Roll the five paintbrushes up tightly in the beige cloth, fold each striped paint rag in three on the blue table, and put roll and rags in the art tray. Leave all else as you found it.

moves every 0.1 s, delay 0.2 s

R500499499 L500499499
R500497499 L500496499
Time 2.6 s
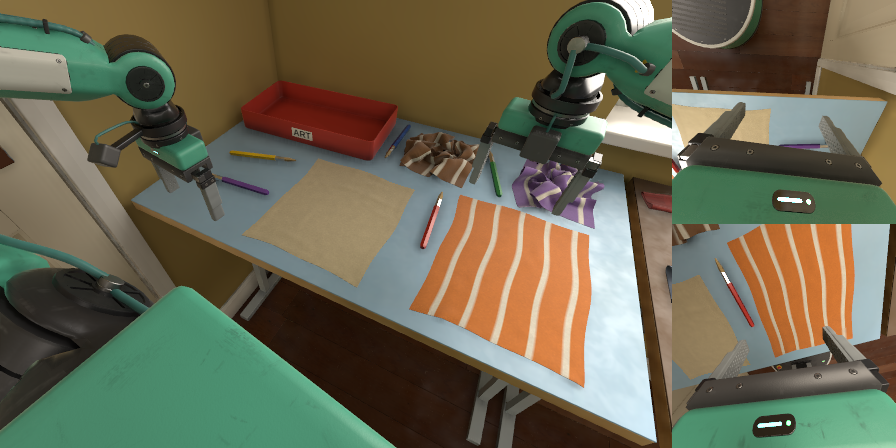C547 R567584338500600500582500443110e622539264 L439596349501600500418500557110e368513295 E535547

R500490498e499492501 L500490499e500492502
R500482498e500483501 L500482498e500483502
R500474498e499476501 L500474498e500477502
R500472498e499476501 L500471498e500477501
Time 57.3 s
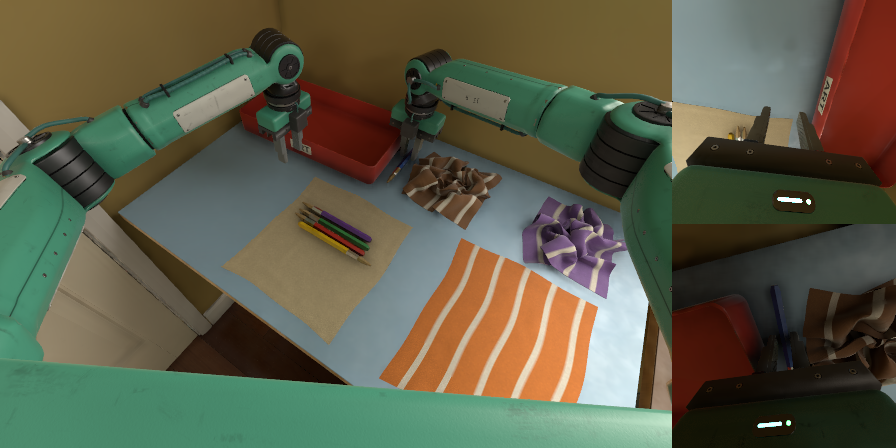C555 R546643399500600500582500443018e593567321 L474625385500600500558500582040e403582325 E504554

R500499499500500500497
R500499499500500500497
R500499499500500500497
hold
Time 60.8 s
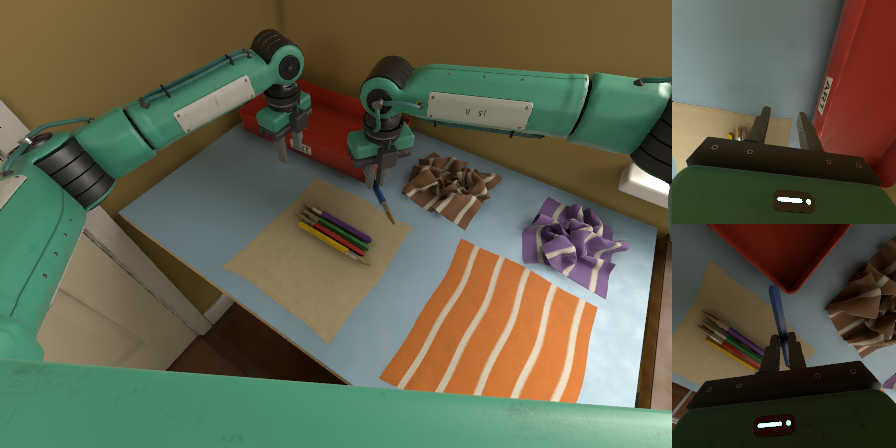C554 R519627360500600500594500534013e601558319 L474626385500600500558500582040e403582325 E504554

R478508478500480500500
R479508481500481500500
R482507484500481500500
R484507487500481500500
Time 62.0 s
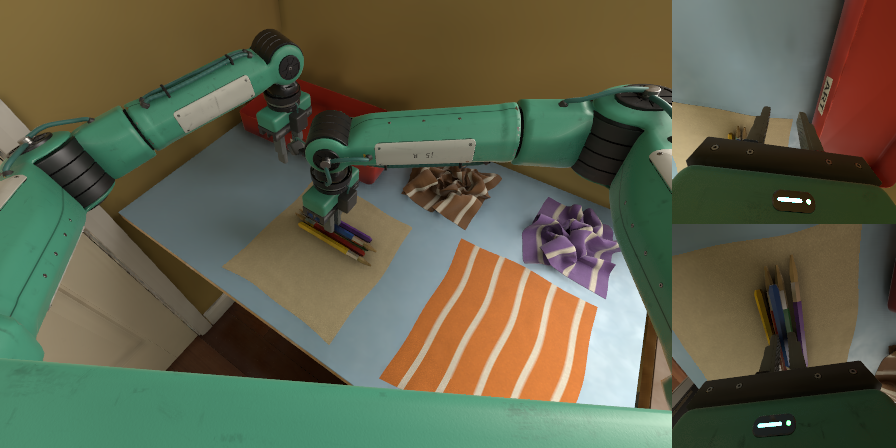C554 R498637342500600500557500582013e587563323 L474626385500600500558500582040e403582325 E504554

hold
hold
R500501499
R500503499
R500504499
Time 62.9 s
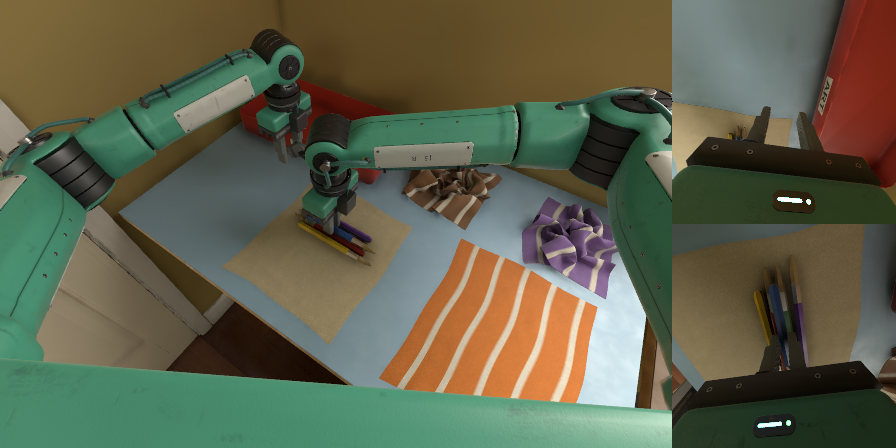C554 R498639342500600500557500582013e587564323 L474626385500600500558500582040e403582325 E504554

hold
hold
hold
hold
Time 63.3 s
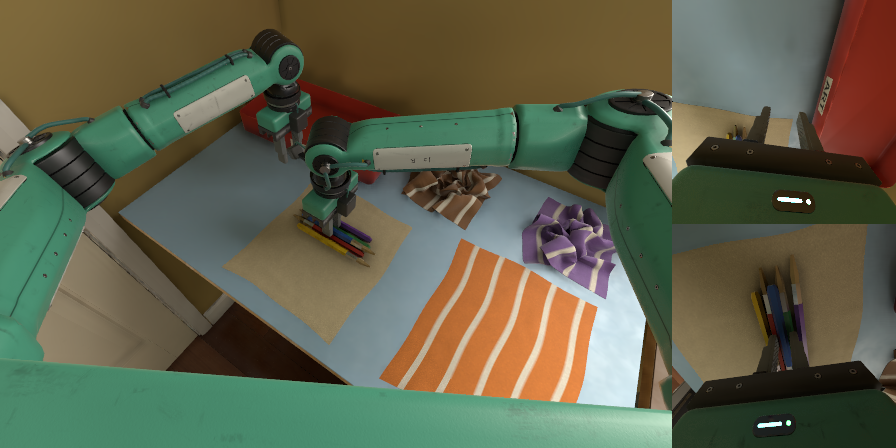C554 R498640342500600500557500582018e586565323 L474626385500600500558500582040e403582325 E504554

hold
hold
hold
hold
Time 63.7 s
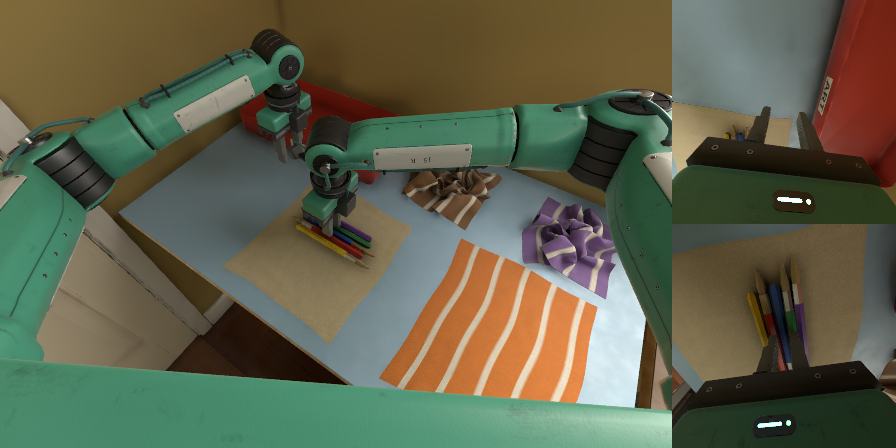C554 R498640342500600500557500582018e586565323 L474626385500600500558500582040e403582325 E504554

R500493499
R501488499
R502486499
R504488500500501500503 L501499499
R509490501 L505499496
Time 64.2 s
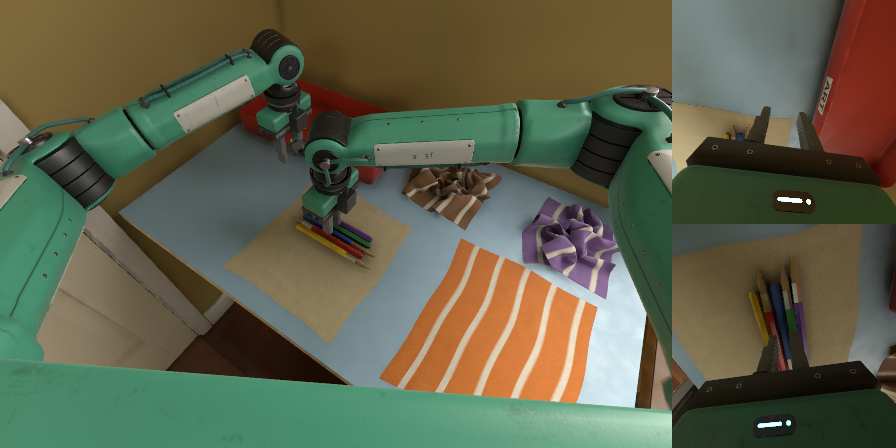C554 R498637342500600500557500582018e587564323 L474626385500600500558500582040e403582325 E504554

R514492502500501500503 L509500493500500500496
R520493503500501500500 L515502490
R523494504500501500503 L519503488
R528497505500501500500 L524506485
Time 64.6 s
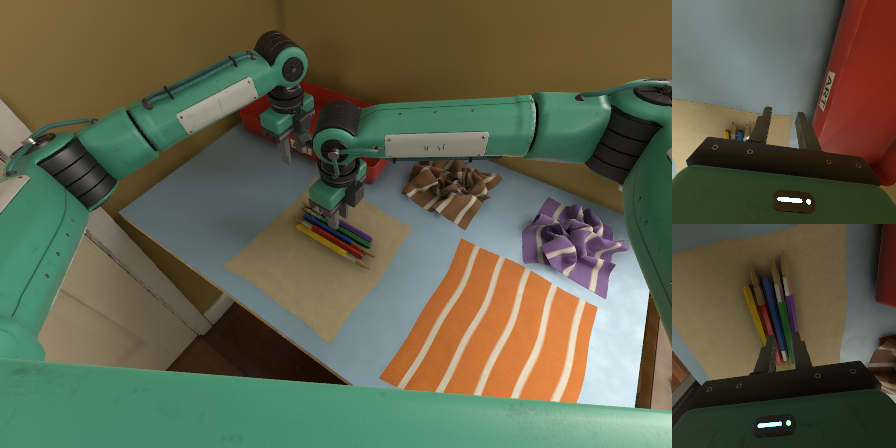C554 R502633343500600500558500581023e590561323 L476626383500600500558500582036e404582325 E504554

R530499506500501500500 L527509483500500500497
R532502506500501500500 L527514483
R531504506500501500504 L526515485
R528507505500501500500e520500491 L521516488
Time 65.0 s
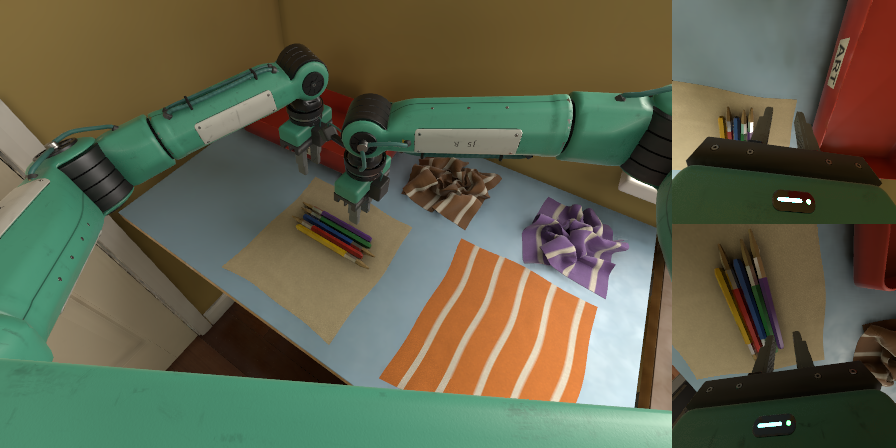C554 R513632346500600500559500580026e599560320 L486629377500600500558500582033e409585326 E504554

R524508504500501500500 L516516490e511508501
R518509504500501500500 L509515493
R513509503500501500500 L504511497500500499497
R508511501 L501507498
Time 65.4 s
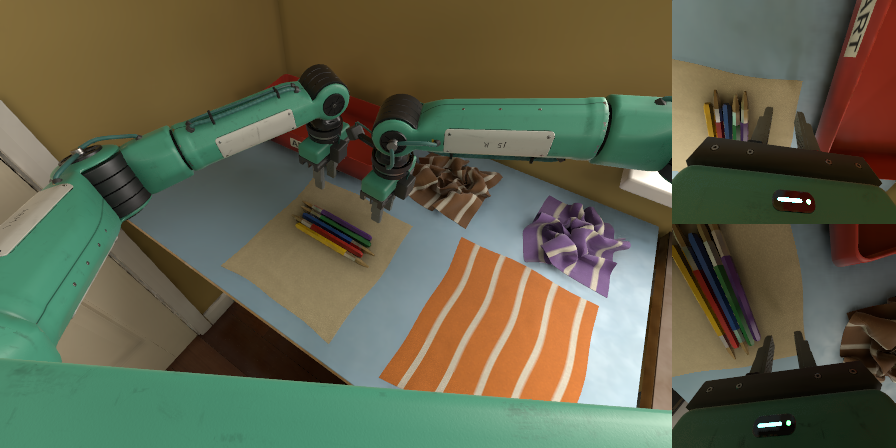C555 R525635348500600500561500580030e608559315 L494636373500600500558500582033e414589326 E504554

R505509500
R502505499
L500499499
hold
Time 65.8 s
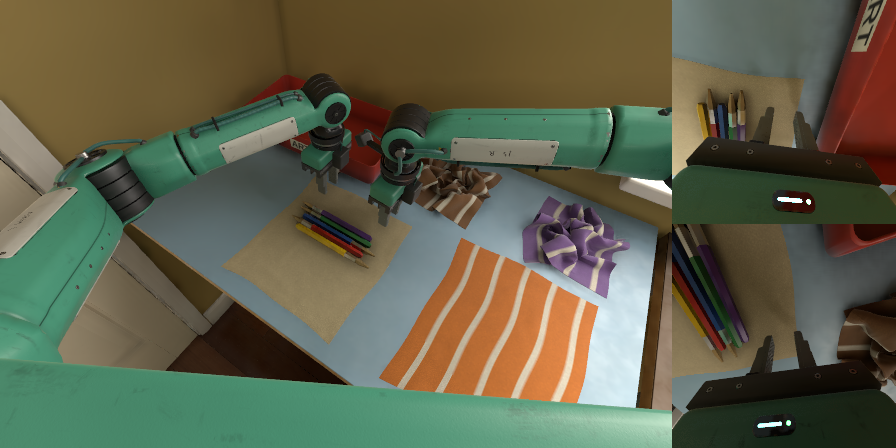C554 R528639349499600500561501579030e611561314 L495639373500600500558500582030e414590326 E504554

hold
hold
hold
R499499500
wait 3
R500504499 L500504499
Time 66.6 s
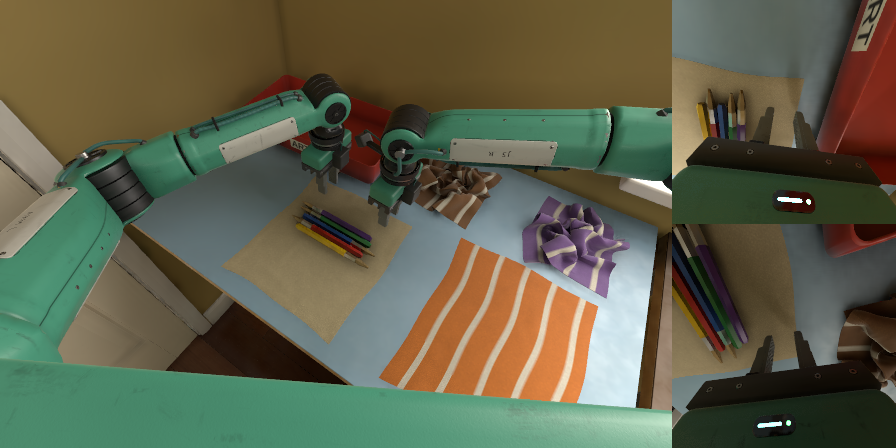C554 R528639349500600500561500579030e611562314 L495639373500600500558500582030e414590326 E504554

R500509499 L500508499
R500508499 L500507499
R499504499 L500503499
R499501499 L499502499
